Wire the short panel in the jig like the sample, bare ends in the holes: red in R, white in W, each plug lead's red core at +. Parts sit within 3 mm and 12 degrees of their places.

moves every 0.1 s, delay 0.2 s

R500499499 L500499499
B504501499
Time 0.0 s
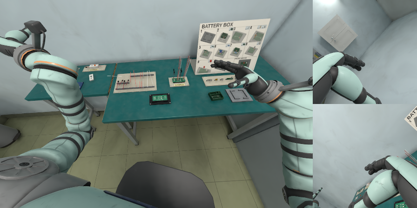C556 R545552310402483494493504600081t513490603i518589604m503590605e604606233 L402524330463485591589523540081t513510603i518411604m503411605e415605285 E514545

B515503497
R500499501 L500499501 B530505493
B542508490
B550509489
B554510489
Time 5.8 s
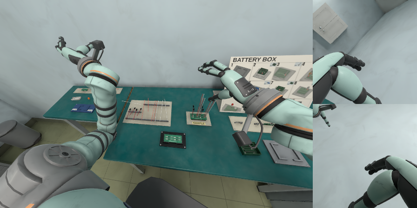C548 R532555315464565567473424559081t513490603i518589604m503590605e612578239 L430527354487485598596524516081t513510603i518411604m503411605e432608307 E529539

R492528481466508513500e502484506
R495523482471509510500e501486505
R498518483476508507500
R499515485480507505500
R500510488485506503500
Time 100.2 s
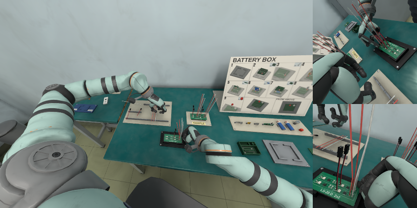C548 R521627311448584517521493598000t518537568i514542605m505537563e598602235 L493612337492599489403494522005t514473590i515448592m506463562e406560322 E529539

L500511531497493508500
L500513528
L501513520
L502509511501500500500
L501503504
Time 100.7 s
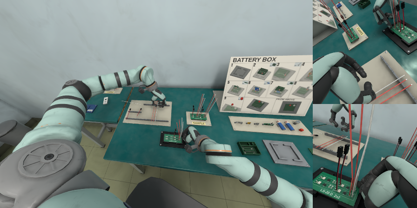C548 R521627310448584517521493598000t518537568i514542605m505537563e598602235 L492617352475594477403477508005t514473590i515448592m506463562e418561328 E529539

hold
hold
hold
L497505499i500501500
L494512499t500499500m500500499
L494515500m499500500
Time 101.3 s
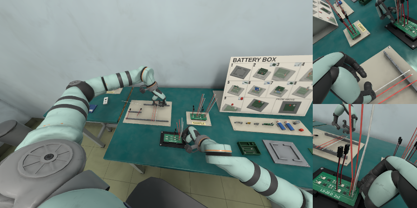C548 R521627311448584517521493598000t518537568i514542605m505537563e598602235 L492619354475594478403477508005t514473590i515448592m506463562e420563329 E529539

L495517500i500501500m500500499
L497515500t500499500i500501499m500500499
L498511499m500500498
L499507499i500501500m500500501
L500504499i500501500
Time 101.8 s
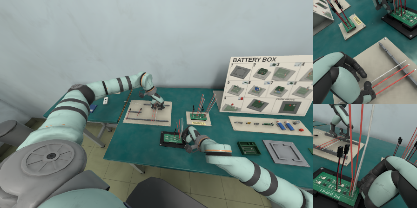C548 R521627310448584517521493598000t518537568i514542605m505537563e598602235 L490628354476594478403477508003t514472590i515449591m506463561e420566328 E529539

L500502499m500500501
L500501499i500501500m500500499
Lm500500501
Lt500499500m500500499
Lm500500501
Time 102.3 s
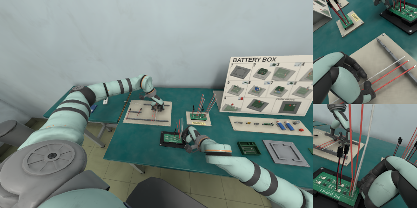C548 R521627310448584517521493598000t518537568i514542605m505537563e598602235 L489631354475594478403477508002t514471590i515450591m506464561e420568327 E529539

hold
Lt500498500i500502500
Lt500496500i500504500
Li500504500
Lt500496500i500505500
Lt500497500i500504500
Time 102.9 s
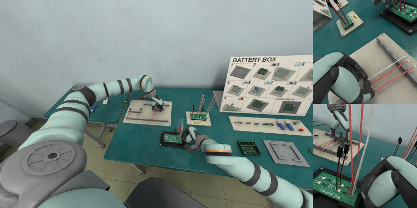C548 R521627311448584517521493598000t518537568i514542605m505537563e598602235 L489631354475594478403477508000t515469590i515453591m506464562e420568327 E529539

Lt500497501
L501498500t500501500i500501500
L501494499t501499498i501503498m500500499
L500490499t501498497i501504497m500500497
L500484499t501496498
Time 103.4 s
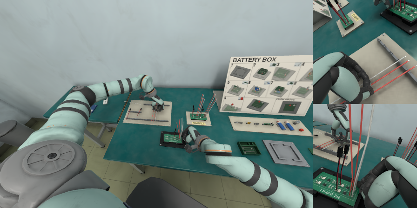C548 R521627311448584517521493598000t518537568i514542605m505537563e598602235 L489630354475594478403477508000t514466591i516456592m506464562e420568327 E529539

L500480499m500500497
L500486499m500500497
Lt500496498
Lm500500497
hold
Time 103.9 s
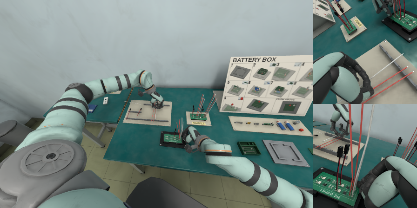C548 R521627311448584517521493598000t518537568i514542605m505537563e598602235 L489624354476594478403477508000t515466590i516457591m506464557e419564328 E529539

L501496498
L501484492
L501473485500501499500
L502471477504505494500
L502475473508510489500m500499499
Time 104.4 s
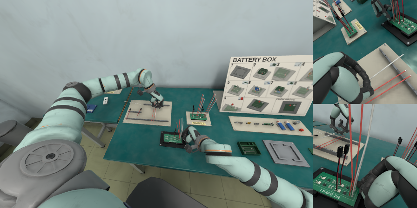C548 R521627310448584517521493598000t518537568i514542605m505537563e598602235 L489619352476594478403477508000t515466590i516457591m506464555e418563327 E529539

L501481474510514485500
L501487477512516483500
L501490479512516482500
L501492480512516482500
L501494481513516482500
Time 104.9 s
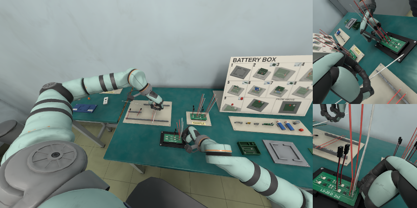C548 R521627311448584517521493598000t518537568i514542605m505537563e598602235 L491609340497600500404498528000t515466590i516457591m506463554e405558322 E529539

L501495481513516482500
L502495482512516482500
L502496483512516482500
L503498484513516482500
L503498484513516482500
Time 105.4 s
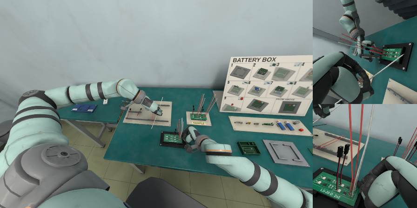C548 R521627311448584517521493598000t518537568i514542605m505537563e598602235 L493606329538590520423519561000t515466590i516457591m506463554e393559311 E529539

L504498485513516483500
L505499485513517482500
L505500485513517482500
L506500486513516482500
L508501486513516482500
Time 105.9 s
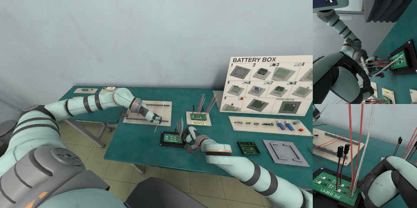C548 R521627311448584517521493598000t518537568i514542605m505537563e598602235 L496605322569569522451523584000t515466590i516457591m506463554e390568306 E529539

L509502486513516483500
L511503487514516483500
L513503488513516483500
L513503490511514485500
L514503492509511488500
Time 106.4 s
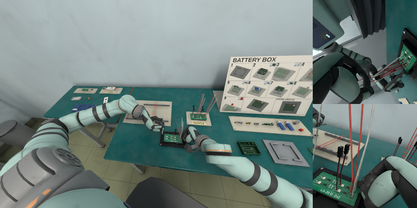C548 R521627311448584517521493598000t518537568i514542605m505537563e598602235 L502606314593536510485511598000t515466590i516457591m506463554e393584302 E529539

L515503494506506492500
L513503495503502497500
L508501497
L503500499500500500500
hold
